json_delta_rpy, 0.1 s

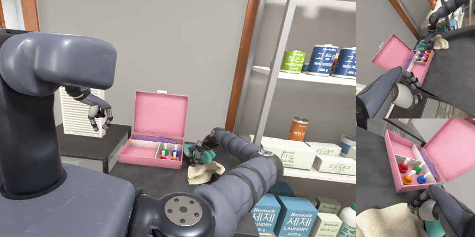R 670 -279 18, 0 0 -100, 71 71 0, 0, tips 17 44 125, 25 49 125, 7 46 124, -9 41 58, -21 39 53. L 489 101 243, 0 0 -100, -78 62 0, 16, tips 15 -31 124, 24 -62 125, 7 -62 125, -10 -40 66, -21 -39 60. Base. Camera -184 -211 545, 94 3 -33, 7 -99 9

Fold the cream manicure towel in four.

{"right": {"position": {"x": 0.0, "y": 0.0, "z": 3.7}, "ring": {"ring_x": -0.9, "ring_y": 0.4, "ring_z": -1.0}}}
